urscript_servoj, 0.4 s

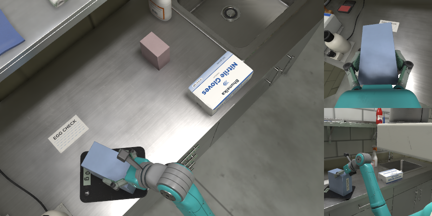R joints 2 33 109 22 -92 -9, 1023 61 1059, 73 34 -59, 35 -93 -10, 82. Camera 766 69 1985, 29 -23 -93, -70 -72 -4
servoj([0.0345, 0.5779, 1.9100, 0.3762, -1.5974, -0.1552])
rq_move(38)

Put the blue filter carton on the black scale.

servoj([0.0328, 0.5701, 1.9086, 0.3747, -1.5896, -0.1577])
rq_move(1)
